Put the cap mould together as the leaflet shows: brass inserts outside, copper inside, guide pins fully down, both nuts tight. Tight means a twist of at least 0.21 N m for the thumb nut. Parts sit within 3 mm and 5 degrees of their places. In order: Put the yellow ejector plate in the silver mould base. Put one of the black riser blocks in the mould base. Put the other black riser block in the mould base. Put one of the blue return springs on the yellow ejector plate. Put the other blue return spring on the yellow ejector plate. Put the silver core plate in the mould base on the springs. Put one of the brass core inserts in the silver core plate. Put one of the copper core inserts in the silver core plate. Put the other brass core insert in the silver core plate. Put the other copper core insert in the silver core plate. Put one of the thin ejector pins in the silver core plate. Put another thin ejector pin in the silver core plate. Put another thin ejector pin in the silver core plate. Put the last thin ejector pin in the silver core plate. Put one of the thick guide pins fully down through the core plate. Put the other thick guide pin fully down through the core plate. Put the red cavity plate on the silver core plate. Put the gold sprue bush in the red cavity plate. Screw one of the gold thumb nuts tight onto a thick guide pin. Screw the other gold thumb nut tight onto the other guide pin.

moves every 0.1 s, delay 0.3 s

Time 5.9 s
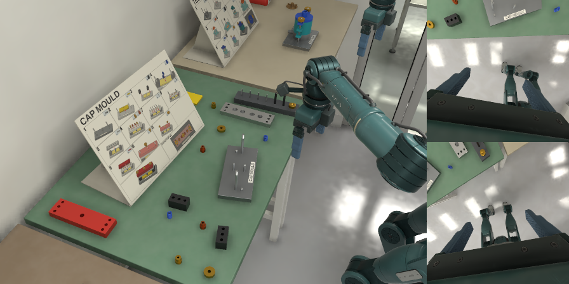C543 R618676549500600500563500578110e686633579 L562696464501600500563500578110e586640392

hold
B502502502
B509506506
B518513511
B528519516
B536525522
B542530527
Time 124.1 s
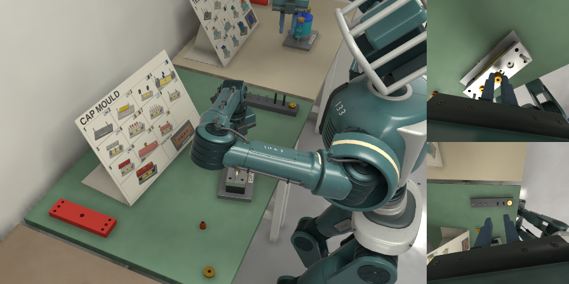C543 R563687591500600500599500484024e632663599 L522737504510599503590489542014e501665429

hold
hold
hold
L500503500
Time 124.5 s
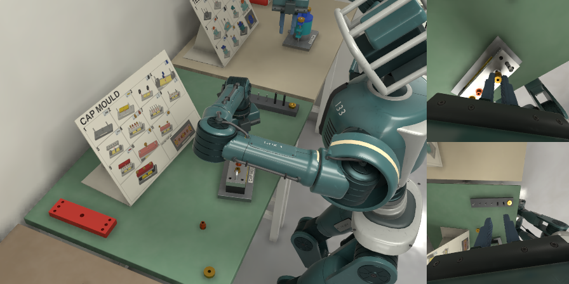C543 R563687591500600500599500484024e632663599 L525740510511599504593488536014e502668437

L500506500
L500506500
L500504500
L499502500
L499501499
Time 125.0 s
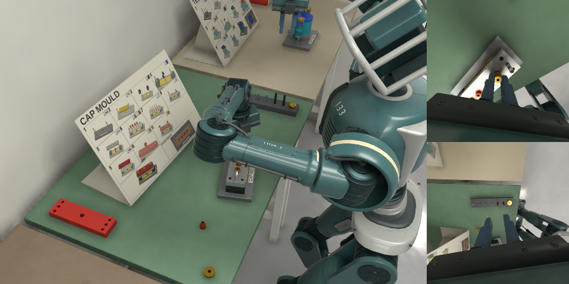C543 R563687591500600500599500484024e632663599 L525741510511599504593488536014e502668437

L498501499
hold
hold
L499501499500500501500
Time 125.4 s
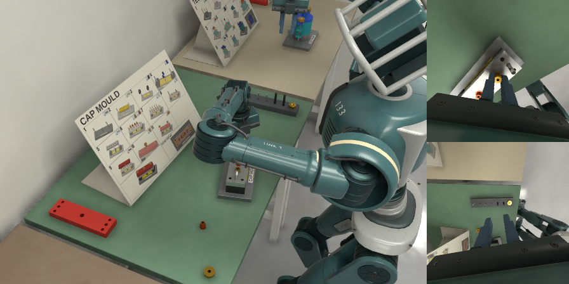C543 R563687591500600500599500484024e632663599 L524742510511599504593488536014e501669437

L499502500499500503500
L500502500498500505500
L500501500498500505500
hold
hold
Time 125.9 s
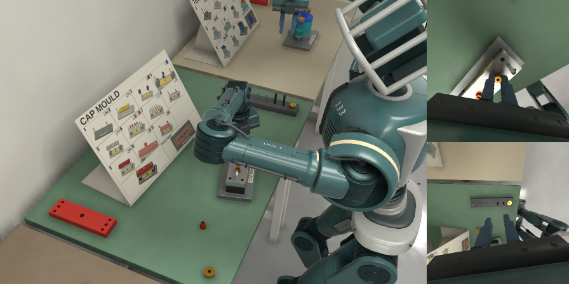C543 R563687591500600500599500484024e632663599 L524742510510599504593490536014e501669437

L500502500499500502500
L500503500498500505500
L500505500
L500505500
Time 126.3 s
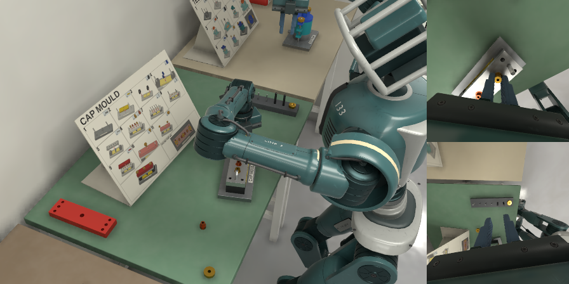C543 R563687591500600500599500484024e632663599 L525743510506600502593494536014e502668439

hold
hold
hold
L500501500500500500511
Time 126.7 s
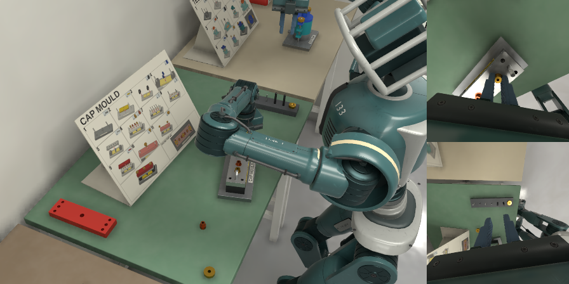C543 R563687591500600500599500484024e632663599 L525744510501600500593499536014e503667441

hold
hold
hold
hold
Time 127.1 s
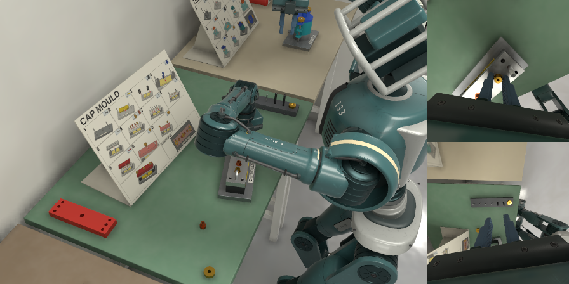C543 R563687591500600500599500484024e632663599 L525745510501600500593499536023e503667441

hold
L499488498
L497477494500500500507e500485490
L492473483e498482478
L487479471e496486467
L481485459e495491455
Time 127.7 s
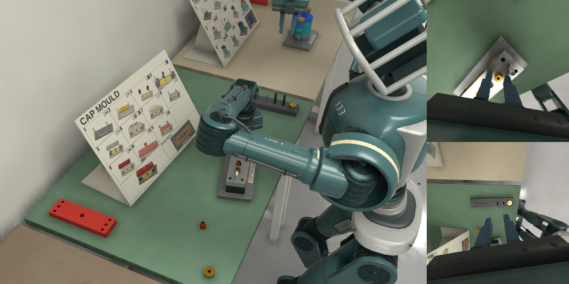C543 R563687592500600500599500484024e632663599 L524742509501600500593499536025e503667441

L478489451e497494447
L476492447e500497443
L476495447e504500443
L476502447
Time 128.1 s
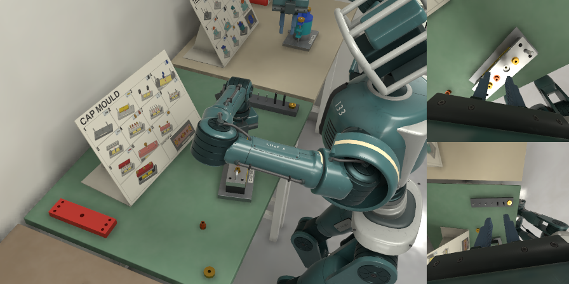C543 R563687591500600500599500484024e632663599 L518734496501600501593499536032e501661428

L476511448
L477519450
L478524452
L479526454e515513461
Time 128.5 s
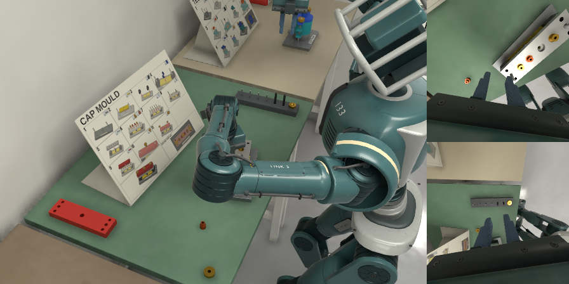C543 R563687591500600500599500484024e632663599 L508733474501600501593498536032e502661404

L480526456
R500500500 L485523468
L491520480
L496512492
